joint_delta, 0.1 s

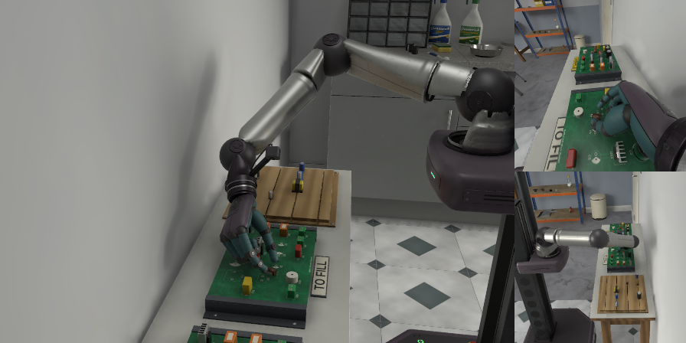R joints 24 82 60 83 -12 45 -43, 471 275 39, -58 26 -77, 38 93 3, 13, tips 15 27 124, 15 67 125, 6 43 74, -10 40 66, -21 39 59. Torso joints 642. Base. Camera 347 1111 586, 15 -91 -39, -99 -17 -1

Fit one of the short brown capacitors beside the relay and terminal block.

R493515495486498508492499t500499500i500500499m500500500r500501499l500501500
